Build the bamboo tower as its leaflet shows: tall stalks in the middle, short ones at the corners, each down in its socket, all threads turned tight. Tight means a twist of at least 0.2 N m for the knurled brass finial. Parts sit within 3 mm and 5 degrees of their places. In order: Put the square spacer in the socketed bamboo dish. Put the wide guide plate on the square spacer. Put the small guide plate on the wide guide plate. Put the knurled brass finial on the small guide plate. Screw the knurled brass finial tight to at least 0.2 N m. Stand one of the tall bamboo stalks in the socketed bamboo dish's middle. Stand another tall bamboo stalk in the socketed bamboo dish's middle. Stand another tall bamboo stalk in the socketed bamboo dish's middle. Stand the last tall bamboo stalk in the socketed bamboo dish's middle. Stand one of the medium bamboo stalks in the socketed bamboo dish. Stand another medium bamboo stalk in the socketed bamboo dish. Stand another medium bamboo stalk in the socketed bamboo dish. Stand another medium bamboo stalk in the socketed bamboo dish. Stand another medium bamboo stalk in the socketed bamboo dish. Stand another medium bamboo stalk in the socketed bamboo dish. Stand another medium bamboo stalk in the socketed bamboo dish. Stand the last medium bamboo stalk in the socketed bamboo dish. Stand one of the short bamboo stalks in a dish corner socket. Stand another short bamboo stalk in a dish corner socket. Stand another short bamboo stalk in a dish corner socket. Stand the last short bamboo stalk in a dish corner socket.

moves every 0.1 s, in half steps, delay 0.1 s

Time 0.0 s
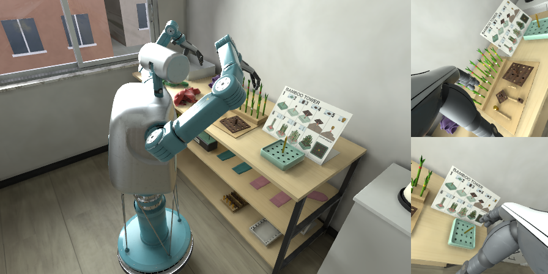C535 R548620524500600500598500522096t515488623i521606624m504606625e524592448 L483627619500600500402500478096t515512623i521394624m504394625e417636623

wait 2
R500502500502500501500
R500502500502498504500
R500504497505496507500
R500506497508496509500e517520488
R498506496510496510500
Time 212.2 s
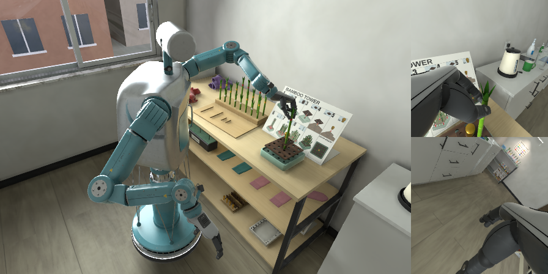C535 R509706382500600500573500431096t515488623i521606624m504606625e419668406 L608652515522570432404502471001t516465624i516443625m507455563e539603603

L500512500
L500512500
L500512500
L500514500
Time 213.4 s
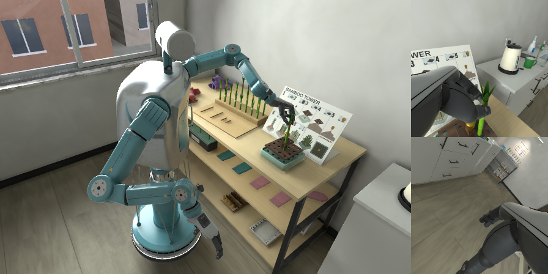C535 R509706382499600500573500431096t515488623i521606624m504606625e419667406 L608661515522570432404502471001t515465624i516443625m507455563e540607602

L502508501i502510497e500494497
L499504502e501496496
L499506502
hold
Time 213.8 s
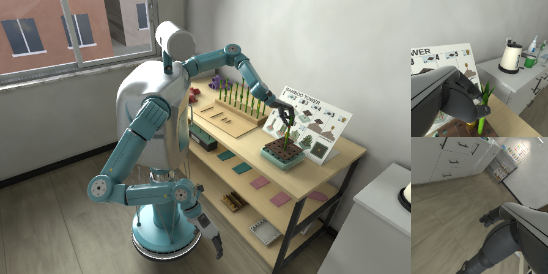C535 R509706382500600500573500431096t515488623i521606624m504606625e419668406 L608663515522570432404502471001t515464624i517442626m507455563e540607601

hold
hold
L500492500
L500486500
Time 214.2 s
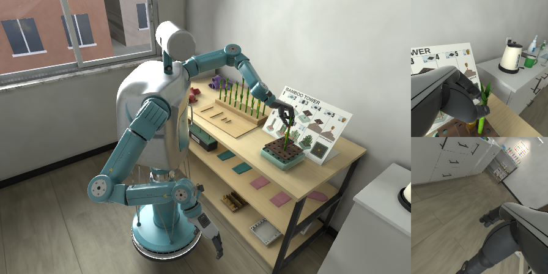C535 R509706382500600500573500431096t515488623i521606624m504606625e419668406 L608663515522570432404502471000t514463624i517442626m507455563e540607601

hold
hold
hold
Lt503490497i501512496
L498498499
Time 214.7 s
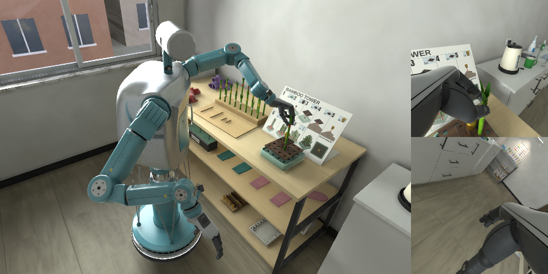C535 R509706382499600500573500431096t515488623i521606624m504606625e419668406 L608661515522570432404502471000t514463624i517442626m507455563e540606601

L498502499
L498506499
L500512500
L499512502
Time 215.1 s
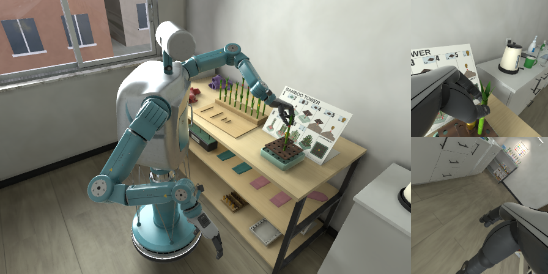C535 R509706382500600500573500431096t515488623i521606624m504606625e419668406 L608662515522570432404502471000t515464624i516442626m507455563e540606601

L499510502
L500508503
Le500494497
hold
